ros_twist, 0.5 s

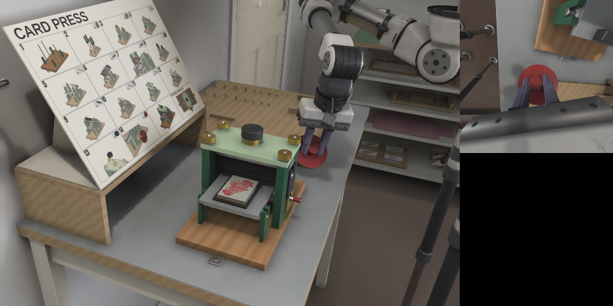R 485 196 81, 17 -11 -98, 90 41 11, 25. Base. Camera 357 1095 550, 30 -82 -48, -93 -37 4

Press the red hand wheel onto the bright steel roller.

twist: {linear: {x: -0.071, y: 0.072, z: 0.008}, angular: {x: -0.34, y: -0.23, z: 0.55}}
gripper: {position: 0.012}
cmd_vel: {linear: {x: 0.000, y: 0.000}, angular: {z: 0.000}}
